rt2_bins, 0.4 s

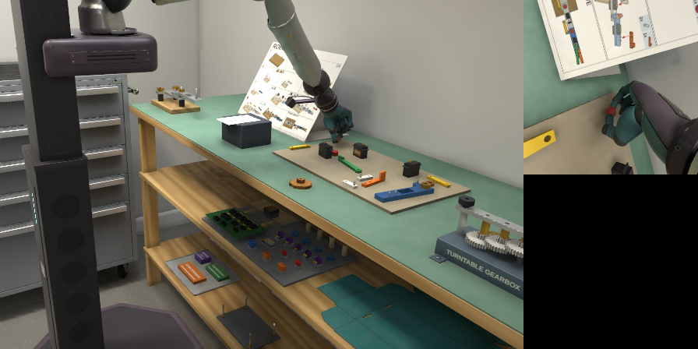R 706 -141 864, 20 -29 -94, 82 57 0, 5, tips 18 33 106, 18 60 108, 7 45 63, -10 42 56, -22 42 51. Base. Camera -306 -1202 1301, 53 77 -36, 83 -55 4

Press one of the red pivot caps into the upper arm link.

0 126 130 127 172 154 98 255 128 128 128 128 128 128 128 128 128 128 128 128 128 128 128 128 128 128
